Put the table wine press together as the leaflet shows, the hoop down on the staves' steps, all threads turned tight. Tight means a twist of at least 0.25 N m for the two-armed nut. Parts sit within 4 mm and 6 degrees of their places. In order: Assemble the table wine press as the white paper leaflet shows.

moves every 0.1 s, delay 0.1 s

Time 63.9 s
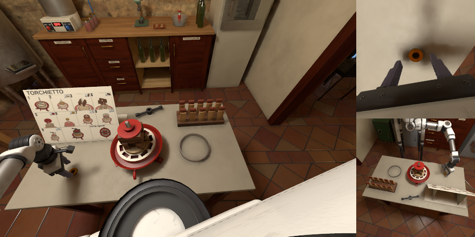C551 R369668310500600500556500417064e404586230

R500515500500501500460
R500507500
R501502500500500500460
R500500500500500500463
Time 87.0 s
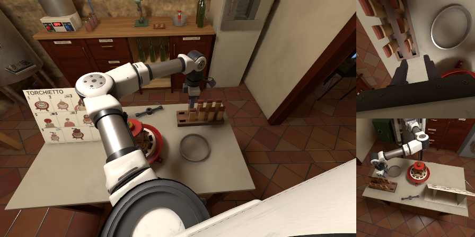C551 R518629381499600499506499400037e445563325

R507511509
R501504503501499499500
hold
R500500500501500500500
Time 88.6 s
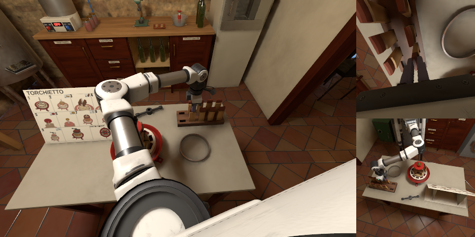C551 R521644385500600500507500400009e450572330

hold
hold
R500489500
R499476499
R496461495
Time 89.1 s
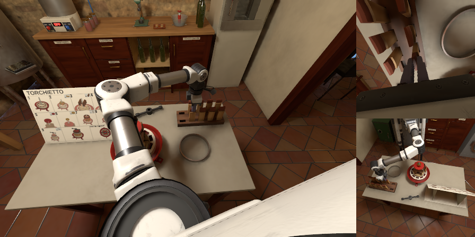C551 R521641385500600500507500400008e450569329

R492453487
R484456473
R475465458
R469474449
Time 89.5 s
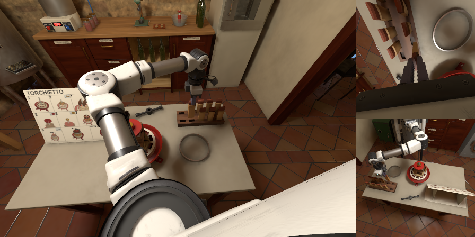C551 R517625379500600501506501400008e444561325

R466481445
R465486445e459493456
R463488445
R460490447
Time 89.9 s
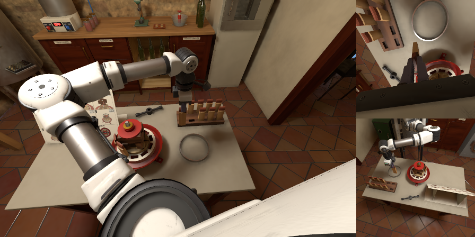C551 R503615357500600502506502400008e427555308

R456492449
R452495452
R449498456
R446502461
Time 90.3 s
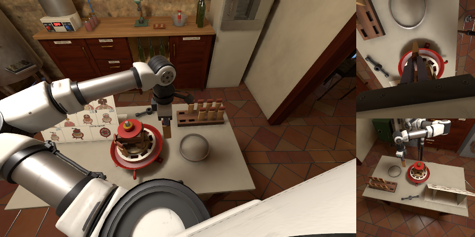C551 R482612333499600501506501400008e408556274

R443507466
R443513474
R446517481
R460519490
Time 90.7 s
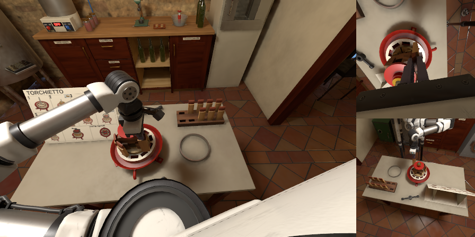C550 R458615320499600501507501400008e403564246

R475517497
R488510500
hold
hold
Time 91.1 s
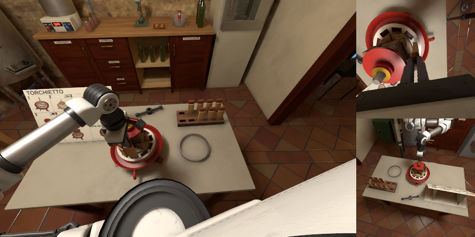C551 R449621319499600501507501400008e403567241

hold
R501504502501500500500
R501507502501499500500
R501509501
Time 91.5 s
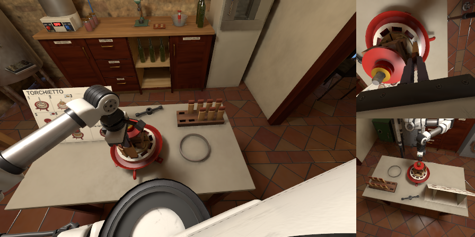C551 R449622319499600502507502400008e403568241

R500509500
R500512500
R500515500
R500513501
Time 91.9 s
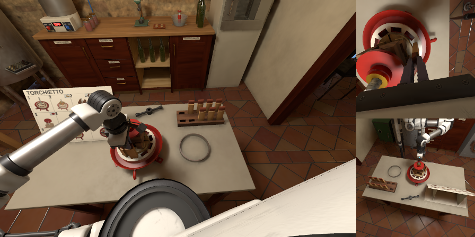C551 R449628319499600502507502400008e403570241

R500508501
R500504500
hold
hold
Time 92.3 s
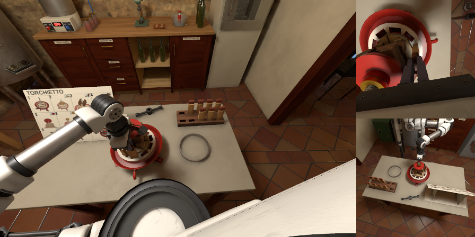C550 R449630319499600502507502400008e402571241

hold
R500502500500500500510
R500502500500500500504
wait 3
R500500501
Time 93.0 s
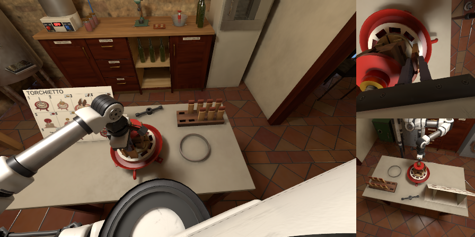C551 R449630319499600501507502400014e402571241

hold
hold
hold
hold
R500490500
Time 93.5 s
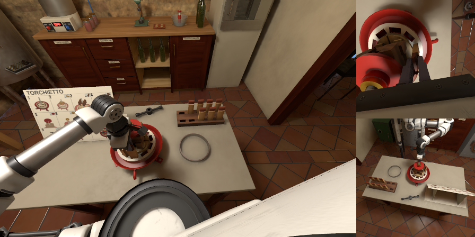C551 R449630319499600501507502400012e402571241

R501478500
R504467503
R510463508
R521471518
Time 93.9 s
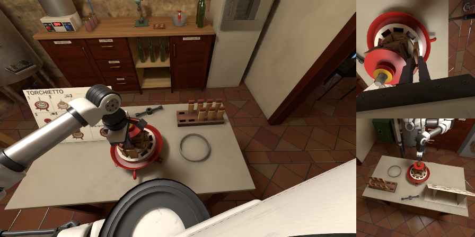C550 R450619320499600502508502400012e403567242

R531483528500500500525
R538496537
R540505543
R540510546e514500567
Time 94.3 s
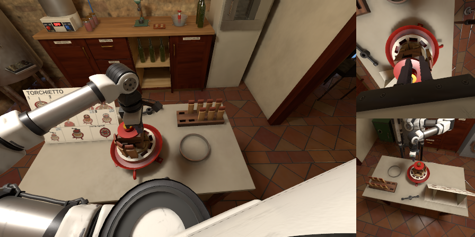C551 R464614333499600501507501400025e404560261

R539511548e519505566
R538512549500500499500e524504562
R537512550e528504558
R536511551e531505554
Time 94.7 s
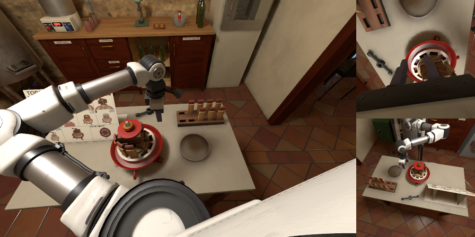C551 R482619356500600500507500400037e416561295

R536510551e534508551
R536510550
R536510550
R536511550
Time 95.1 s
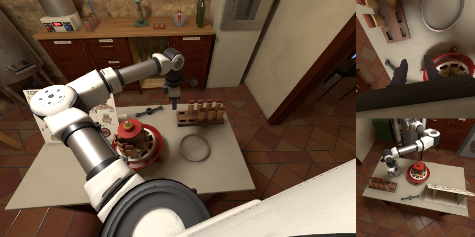C551 R496622374500600500508500400037e427563311

R537512549500501500500
R536515546
R533516540
R524517528
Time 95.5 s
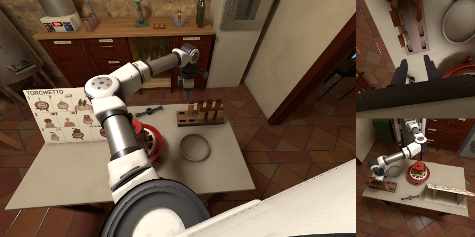C551 R512627394500600499507499400037e448567328

R514515517
R505509508
hold
R500501500
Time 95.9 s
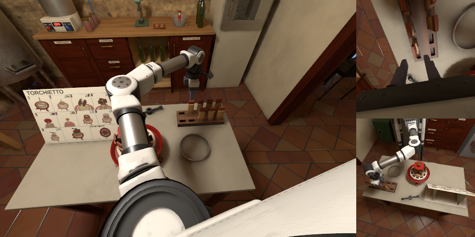C551 R518632400500600500507500400037e458571333

hold
R500502500
R499506501
R500512501
R500519501
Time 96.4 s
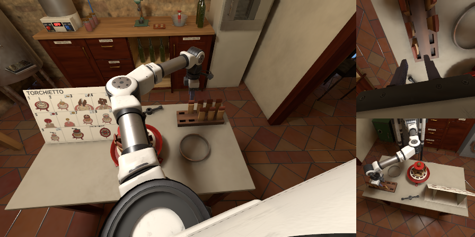C551 R518633401500600500507500400037e458571333

R500523501501500500462
R500520501
R500514500
R500507500
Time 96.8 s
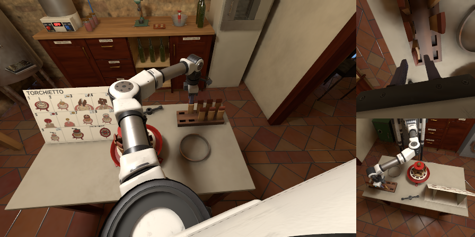C551 R518642401500600500507500400033e458575333

hold
hold
hold
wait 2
R500489500
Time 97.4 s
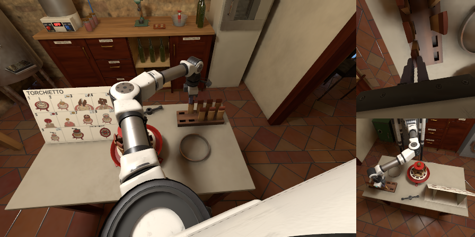C551 R518644401500600501507501400008e458576334

R499477500
R496463496
R492457489500498500500
R484462474500493500500
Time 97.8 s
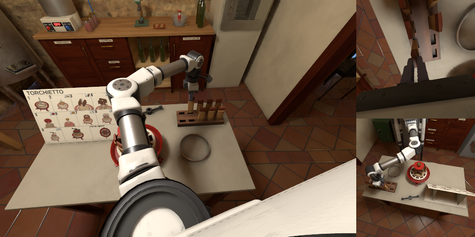C551 R517635400500600501507501400008e457572333

R477473460500487500500
R472484450500481500500
R470491444499478500500
R469495442499477500500
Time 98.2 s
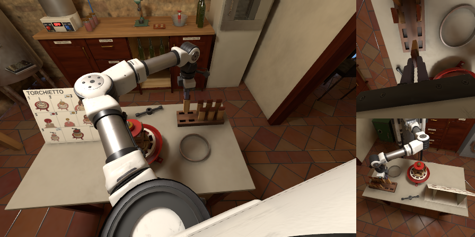C551 R508622385500600502524502403008e442563323

R468497442499477500500
R467498443499478499500
R465498444499481500500e462496449
R462498446499487500500
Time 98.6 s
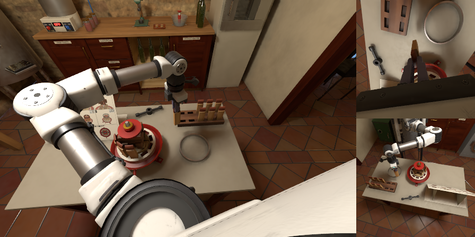C551 R493621358500600502557502418008e419558299

R461498447499494500500
R458498449499498500500
R456498452
R455500457
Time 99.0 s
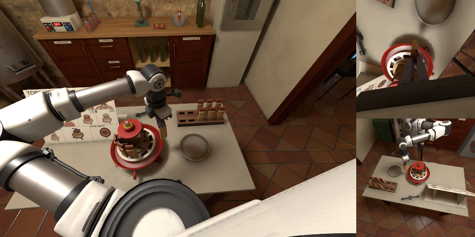C551 R475620336499600502564502423008e407558271

R458502463
R468504474
R479505486
R489504495
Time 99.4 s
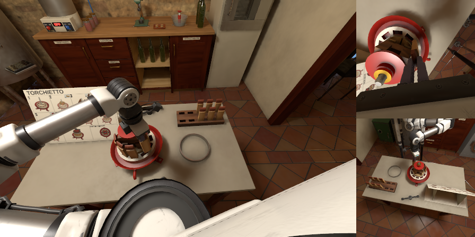C550 R460621323499600501564502423008e403561251

R496502499
hold
hold
R500504501500500499500
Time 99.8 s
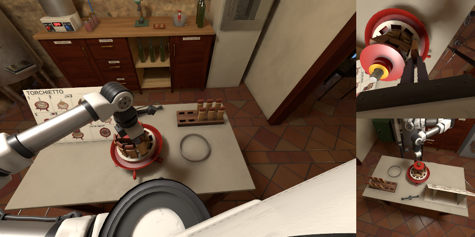C551 R458621322499600501564501423008e403561250

R500509502
R500514501
R500516501
R500515500
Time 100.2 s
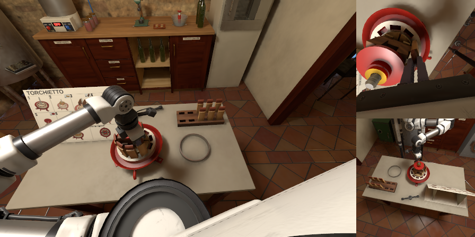C551 R458626322500600501564501423008e403563250

R500512500
hold
hold
R500501500
hold
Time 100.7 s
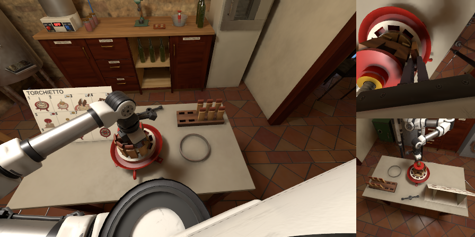C551 R458630322500600501564501423008e403565250

R500501500500500500510
R500501500500500500504
hold
hold
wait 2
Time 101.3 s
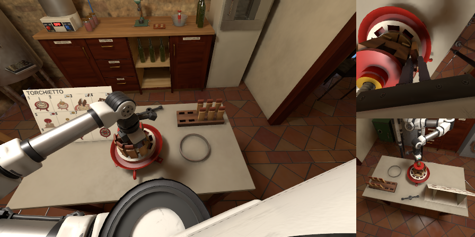C551 R458630322500600501564501423012e403565250

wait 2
R500489500
R501478501
R506473503
R513476507
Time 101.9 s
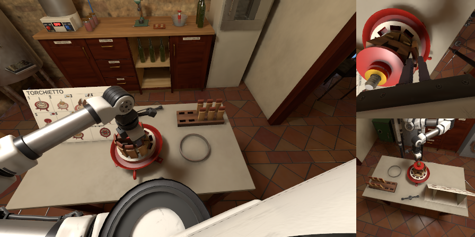C551 R458624323500600501564501423012e403563250

R526486517e504492536
R539497527500500500525
R548504535500505500500
R550507540500511500500
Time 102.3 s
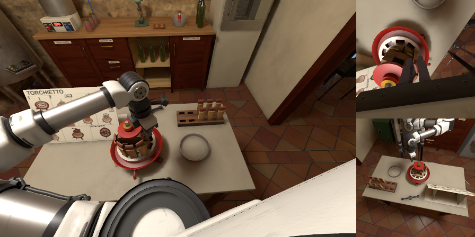C551 R474619333500600501562501421012e407558272

R550506541500516500500
R550506542500519500500
R550506543500521500500
R549505543500521500500
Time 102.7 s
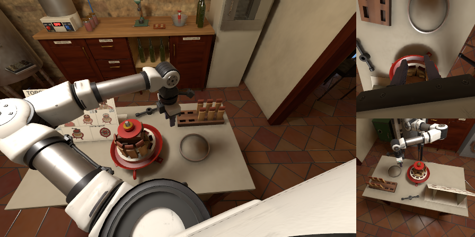C551 R495622351500600500539500408037e420559301

R549505543500521500500
R548506544501520499500
R548508544501516499500
R547509543501511500500
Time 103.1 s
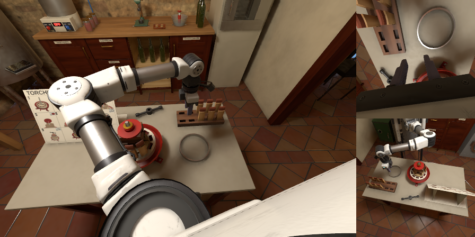C551 R514624367500600500515500401037e434561317

R545511541501506500500
R541514538
R530516528
R518515517
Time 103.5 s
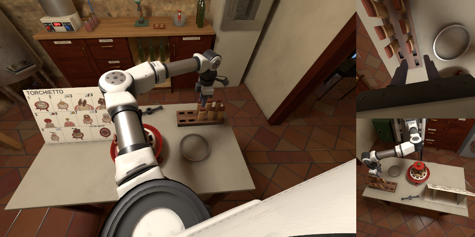C551 R534630384500600500507500400037e459567333

R507509508
R501503503
hold
R499500500500500500500
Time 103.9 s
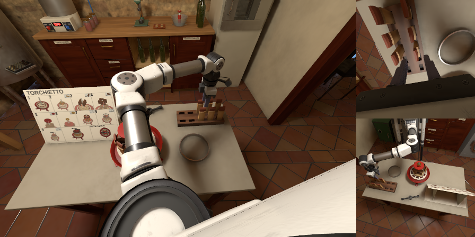C551 R536632386500600500507500400037e462568334

R499501500
R500506500
R500513500500501500500
R500520500
R500524500500500500463
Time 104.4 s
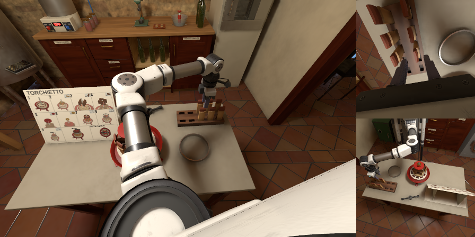C551 R536635386500600500507500400037e462569335

R500521500
R500514500
R500507500
hold
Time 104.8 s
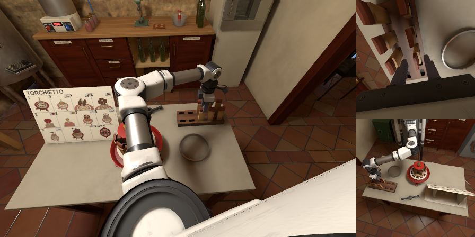C551 R536643386500600500507500400031e462574335

hold
hold
hold
hold
R500489500
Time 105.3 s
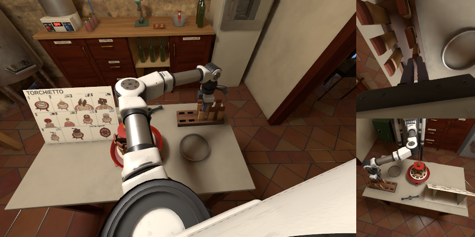C551 R536644386500600500507500400008e462574335

R499476500
R495463497500498500500
R489457492500495500500
R475463482500488500500
